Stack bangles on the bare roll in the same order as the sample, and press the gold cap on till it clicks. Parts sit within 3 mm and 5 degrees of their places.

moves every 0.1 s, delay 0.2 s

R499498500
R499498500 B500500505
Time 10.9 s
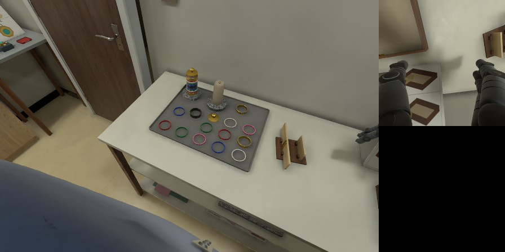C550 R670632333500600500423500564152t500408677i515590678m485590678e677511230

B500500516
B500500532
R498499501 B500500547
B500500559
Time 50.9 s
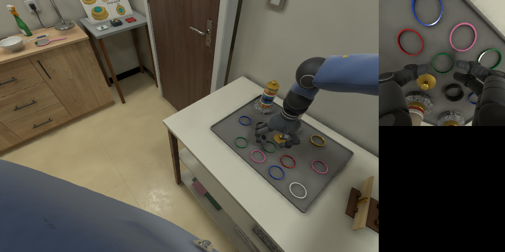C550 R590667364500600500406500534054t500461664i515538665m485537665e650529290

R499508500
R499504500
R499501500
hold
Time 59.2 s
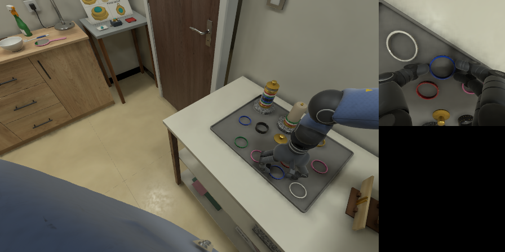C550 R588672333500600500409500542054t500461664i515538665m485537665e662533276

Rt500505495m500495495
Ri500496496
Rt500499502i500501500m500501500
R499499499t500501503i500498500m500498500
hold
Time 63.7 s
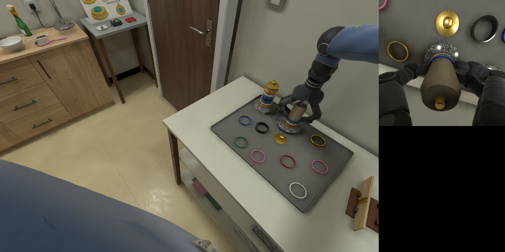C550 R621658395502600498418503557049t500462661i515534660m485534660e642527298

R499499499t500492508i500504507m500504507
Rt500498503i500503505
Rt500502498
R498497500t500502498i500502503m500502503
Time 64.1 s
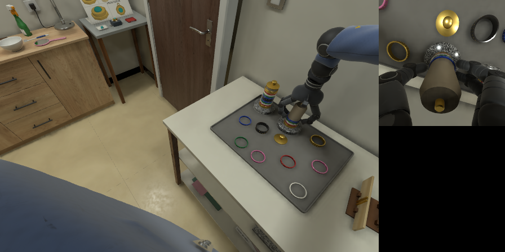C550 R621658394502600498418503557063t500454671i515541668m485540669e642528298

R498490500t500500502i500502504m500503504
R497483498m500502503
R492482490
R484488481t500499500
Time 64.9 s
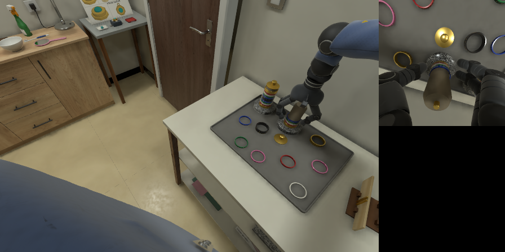C550 R613652387503600499418503557066t500455672i515544674m485544673e645523294

R454518508501500502500i500500499
R459519510
R470517510501500501500
R480514507501500501500e489513512
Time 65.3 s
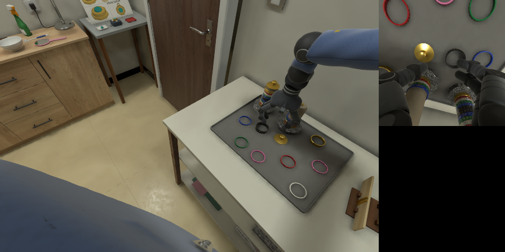C550 R594659387501600499418501557063t500456671i515542672m485543672e641527299

R491508503
hold
hold
R498498500
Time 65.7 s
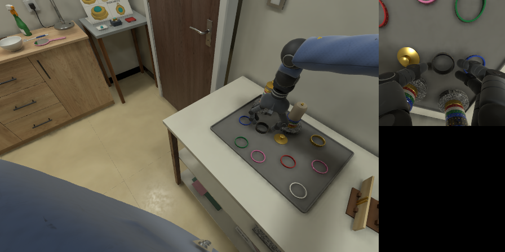C550 R588664390501600500418500557063t500456671i515542672m485543672e636532304

hold
hold
R498506501
R498513501t500501499
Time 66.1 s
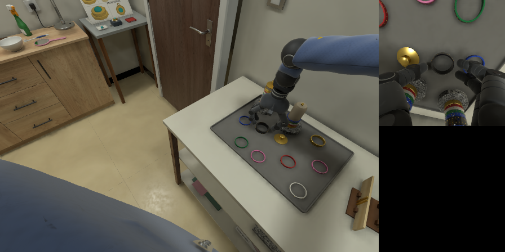C550 R588664390500600500418500557063t500456671i515542672m485543672e636532304

R498515501t500501498i500499498m500499498
R499511501t500502496i500498496m500497496
R499508500500500500500t500503499i500498500m500498500
R499505499t500501498i500499498m500499498
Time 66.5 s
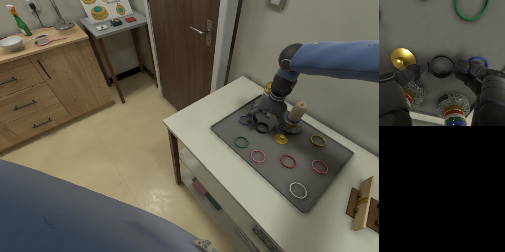C550 R587669390500600500418500557061t500457669i515542671m485542671e636535305

R499503499t500501501i500498500m500499500
Rt500504500i500496499m500496499
R499500500t500498500i500500499m500500499
Rt500502495i500497493m500497493
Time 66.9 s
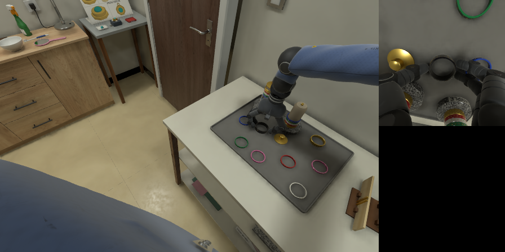C550 R587671390500600500418500557057t500460668i515539669m485539670e636537305

Rt500500498
Rt500498501i500497493m500497493
Rt500502501i500500502m500500502
Rt500507499i500499503m500499503
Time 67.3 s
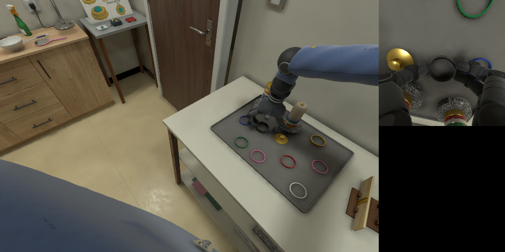C550 R587672390500600500418500557054t500459665i515536663m485537663e636537305

Rt500512497i500496503m500496503
R499498500i500493499m500493499
R499496500t500509496i500491496m500491496
R499493500
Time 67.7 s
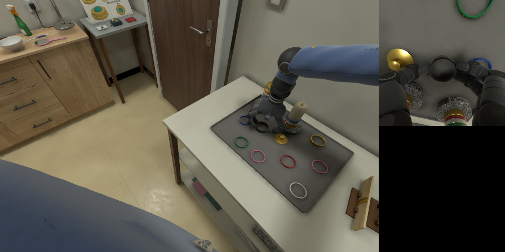C550 R587672390500600500418500557052t500463666i515537666m485538666e636537305

R499490499
R500482500t500510496i500493498m500493498
R501471500e500482497
R505460501e502476494
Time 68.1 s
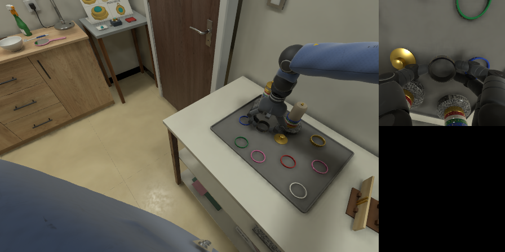C550 R587669390500600500418500557051t500462665i515536664m485536664e636536305

R512453501e504473491
R519451502e506472488
R525451503e506473487
R529454504500500501500e507476486
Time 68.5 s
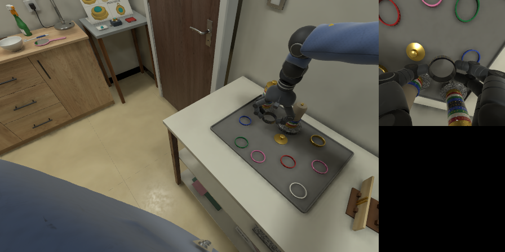C550 R592652391500600501418500557051t500462664i515536664m485536664e638526302

R533458504e507479486
R538466504e506483488
R542477505e505490491
R541489505e505498494
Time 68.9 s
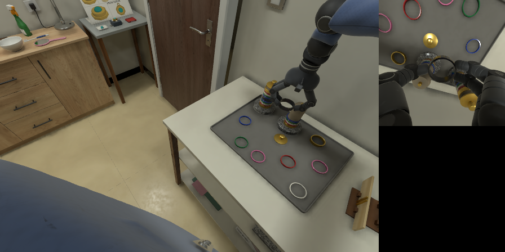C550 R604634392499600501418498557051t500462664i515536664m485536664e641515295

R531500503e503503498
R519505502
R507503501
hold
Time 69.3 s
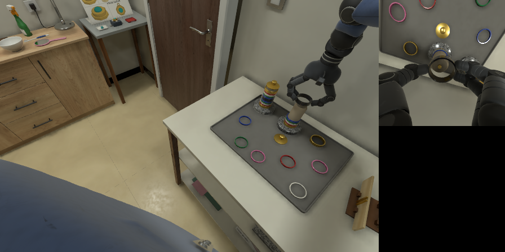C550 R620631394499600500418499557051t500462664i515536664m485536664e644512291

hold
hold
hold
R498502499
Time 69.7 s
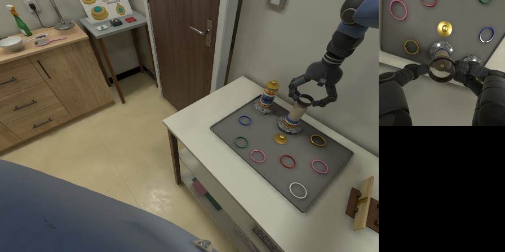C550 R621632394499600501418499557051t500462664i515536664m485536664e644512291

R498506499
R498510500
R498514500
R498521500
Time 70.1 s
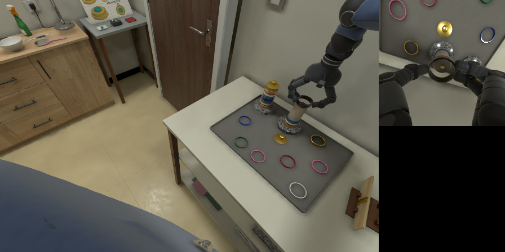C550 R621634394499600501418499557051t500462664i515536664m485536664e644513291

R499527500
R499534499
R499535499t500508498i500495499m500495499e501524506
R499529499t500503500i500498500m500498500e500521506
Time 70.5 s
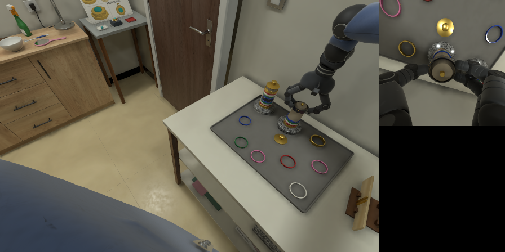C550 R621644394499600500418499557051t500462664i515536664m485536664e645519293

R498519500t500499501i500501501m500501501e500513503
R498508500t500499502i500502503m500502503
Rt500497505i500501504m500501504
R499498500t500496507i500504507m500504507
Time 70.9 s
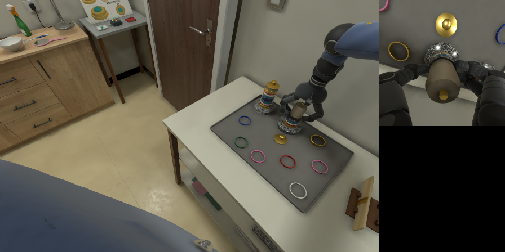C550 R621655394499600500418499557054t500460665i515537665m485537665e645526295

Rt500496505i500504506m500504506
Ri500504504
Ri500502502m500502502
hold
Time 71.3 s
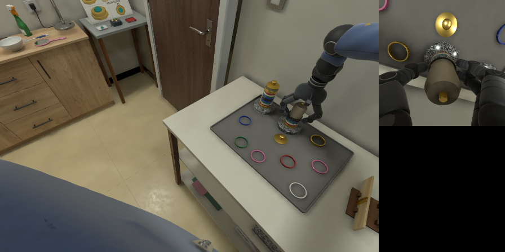C550 R621655394499600501418499557064t500455672i515542672m485542673e645526295

R499498499
hold
hold
R499499500
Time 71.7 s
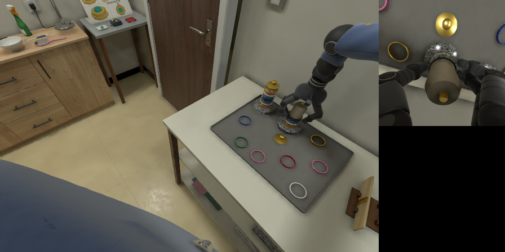C550 R621655394499600501418499557066t500455672i515543674m485544674e645526295

hold
R498492499
R497481498
R493472493
R484469485
R472476485t500505493i500495492m500495492
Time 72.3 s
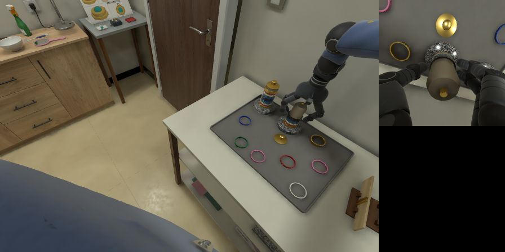C550 R621652394499600501418499557066t500455672i515543674m485544674e645524294

R458491494t500506491e491496508
R448508504t500504493i500496493m500496493e481508522
R445517511t500501501i500500502m500500502e475515529
R447522515t500498502i500500499m500500499e473520531
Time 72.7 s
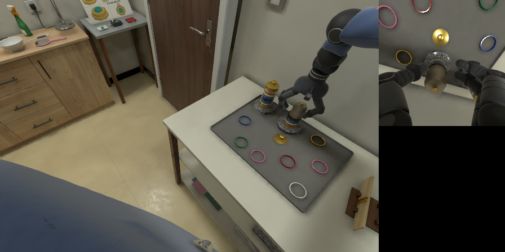C550 R610643390499600501418499557056t500460667i515538668m485539668e645519293

R448524516500500500500t500501501i500499499m500499499e470522532
R450526517t500503502i500496497m500495497e468525532
R452529517500500500500t500500498i500500499m500500499e467525530
R459526516t500499497e470525526
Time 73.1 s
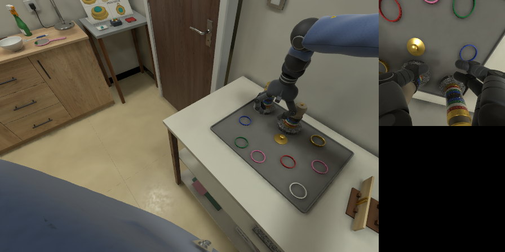C550 R589652395500600500418500557055t500460666i515537666m485538666e635525304

R469523511t500499497i500502500e476522520
R482515506
R493506502
R499500500
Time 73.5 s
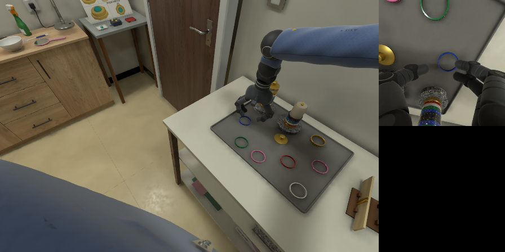C550 R572663401500600499418500557053t500461664i515537665m485537665e623534314

hold
hold
R498502502500500499500
R497505504
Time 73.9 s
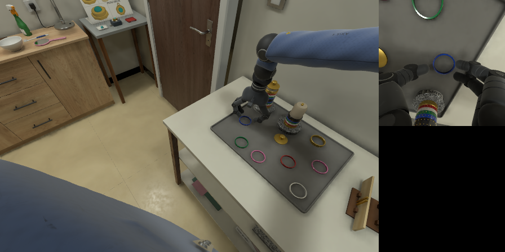C550 R571665402500600500418500557054t500461664i515538665m485538665e621535316

R497508503
R499508501
R499510499
R499510499
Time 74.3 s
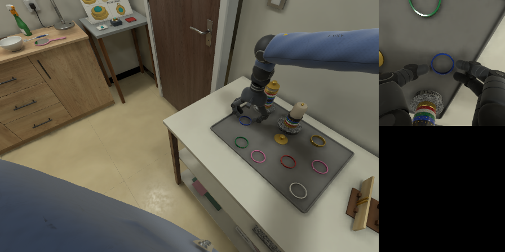C550 R570668403500600500418500557054t500461664i515538665m485538665e620537317

R498508500
R498504500
R499502500
hold
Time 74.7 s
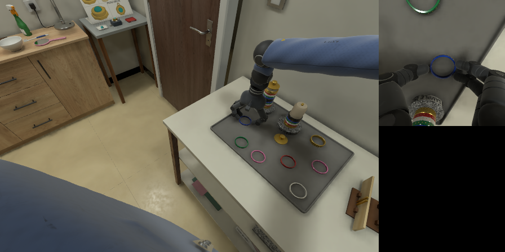C550 R570672403500600500418500557054t500461664i515538665m485538665e619540317

R499499500
Rt500502497i500496495m500496495
Rt500504495i500495495m500495495
Ri500495496
Rt500499502i500501500m500501500
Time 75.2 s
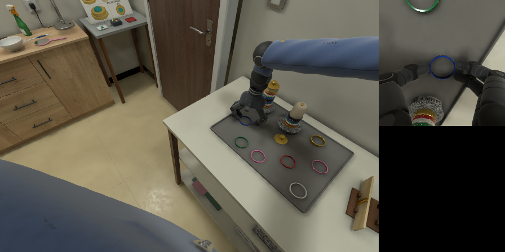C550 R570673403500600500418500557052t500461663i515537664m485537664e619540317

Rt500501503i500499500m500499500
hold
Rt500503499i500497498m500497498
R499498500
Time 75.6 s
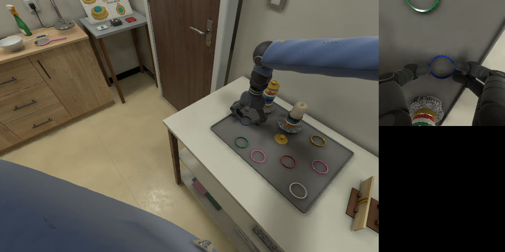C550 R570672403500600500418500557049t500463661i515534661m485534661e619540317

R499496500
R499492499m500498499
R499488499t500505497i500497499m500497499
R503478499t500506497i500496499
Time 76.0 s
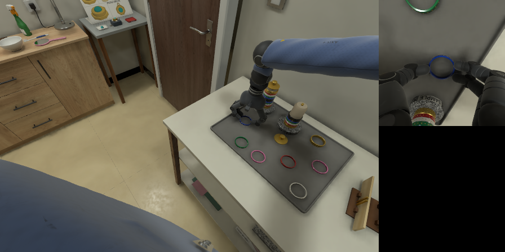C550 R570672403500600500418500557048t500463662i515534660m485534660e619540317

R509469498
R519462496t500507497i500495499m500495499e511474489
R527459494
R533458493499500499500
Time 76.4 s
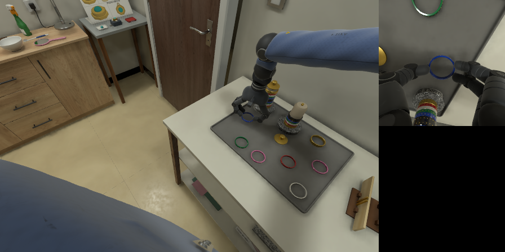C550 R572664403501600500418500557048t500463661i515534660m485534660e622535315

R536461493t500508497i500493498m500494498
R538464493
R541467493
R544469492499500499500t500509497i500492498m500492498e513480484
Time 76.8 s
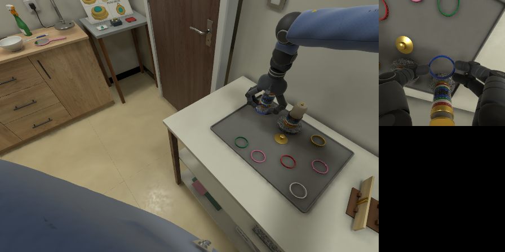C550 R585647400501600500418501557048t500463661i515534660m485534660e629523308

R545474491t500510496e512482484
R546480492499500499500
R545487491499500499500t500511496i500491497m500491497
R538493493
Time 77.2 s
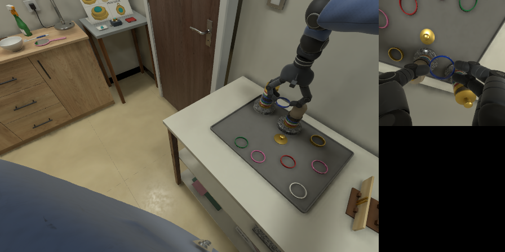C550 R603635397502600499418502557048t500463661i515534660m485534660e636514299

R527499495
R513501498
hold
hold
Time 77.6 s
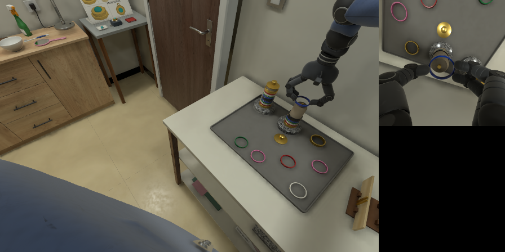C550 R620632394502600499418502557048t500463661i515534661m485534661e641512294

R498498499
R499499499
R499502500
R498506501
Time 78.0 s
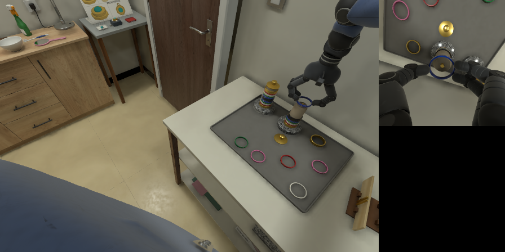C550 R621632394502600499418503557048t500463661i515534661m485534661e642512293

R497510501
R498513500e498509506
R499518500
R499522499
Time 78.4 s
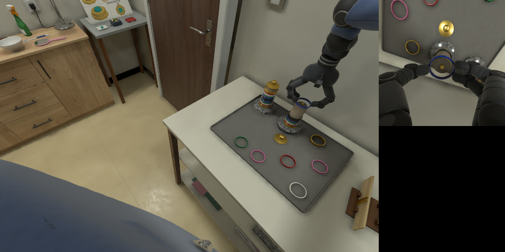C550 R621635394502600498418503557048t500463661i515534661m485534661e642514294

R498526499
R498525500t500509497i500493498m500493498
R498520500t500503499i500498499m500498499
R498514499t500499501i500501501m500501501
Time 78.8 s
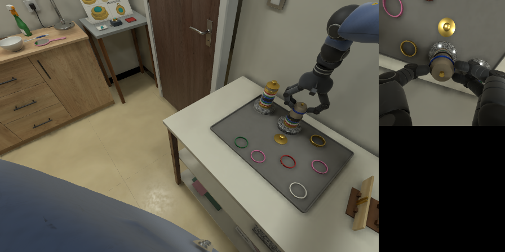C550 R621644394502600498418503557048t500463661i515534661m485534661e642519296

R498506499t500498504i500502504m500502504
Rt500497505i500504506m500504506
Rt500493508i500504507m500504507
Rt500495505i500503505m500503505
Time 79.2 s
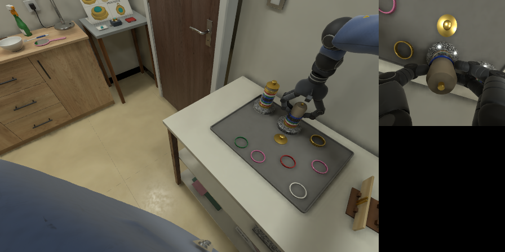C550 R621651394502600498418503557050t500462662i515535662m485535662e643524296

R499499500t500496504i500502503m500502503
Rt500501500
R499497500t500500501i500503504m500503504
R498489499t500500501i500503504m500503504
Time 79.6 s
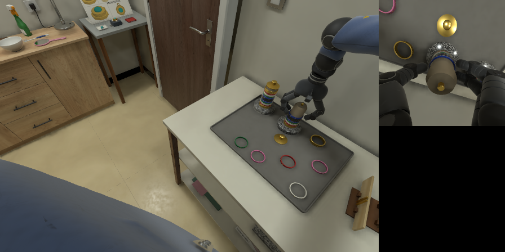C550 R621651394502600499418503557062t500455671i515540669m485540669e643524297

R496481497t500500501e498489499
R488482487t500500501e502487494
R479489476t500502498i500496494m500496494
R467500470t500505492i500495493m500495493
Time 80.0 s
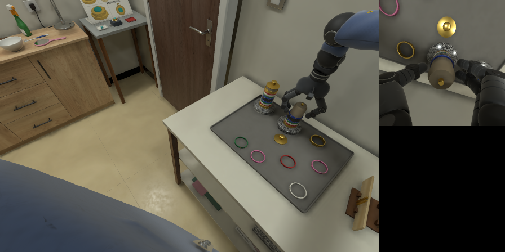C550 R620646393503600499418503557065t500456672i515543673m485543673e643521296

R457506473t500505494i500499498m500499498
R450513477t500504499i500499502m500499502e498508505
R448514481t500499500i500499497m500499497e494508509
R448515483500500501500t500501500i500499499m500499499e493512511
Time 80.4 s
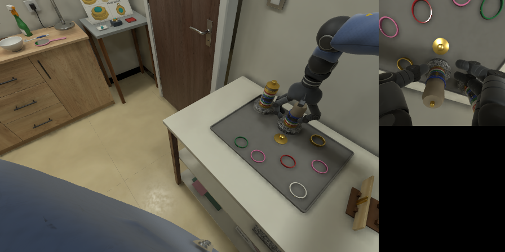C550 R605647382503600499418503557056t500461666i515540669m485540669e646519292

R448516484t500503501i500496498m500496498e492516513
R448517486500500502500t500500498i500500498m500500498e490518515
R448518488t500501499i500498499m500498499e487518517
R449520488t500498498i500501498m500501498e485519518
